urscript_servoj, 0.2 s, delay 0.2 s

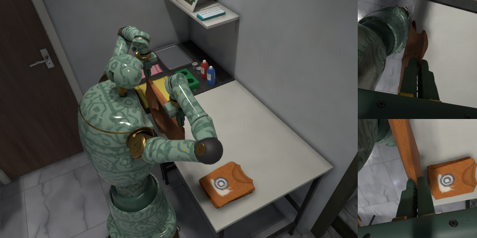R joints 142 53 -81 135 -85 123 -44, 271 -194 1144, 0 1 -100, 100 -1 0, 4. L joints 132 50 -70 134 -92 132 135, 274 191 1145, -1 0 -100, 100 0 -1, 4. Torso joints 263. Base. Camera -41 -961 1990, 26 66 -70, 89 -44 -8
servoj([2.4789, 0.9279, -1.4182, 2.3577, -1.4879, 2.1554, -0.7745]) # right
rq_move(247) # right
servoj([2.2963, 0.8802, -1.2274, 2.3386, -1.6058, 2.3061, 2.3519]) # left
rq_move(246) # left
set_torso([0.263])
set_base([0.000, 0.000, 0.0000])

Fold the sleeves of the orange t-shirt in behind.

servoj([2.4135, 0.9237, -1.4937, 2.3242, -1.5980, 2.1210, -0.8242]) # right
rq_move(251) # right
servoj([2.2442, 0.8865, -1.3127, 2.3053, -1.7154, 2.2741, 2.2852]) # left
rq_move(250) # left
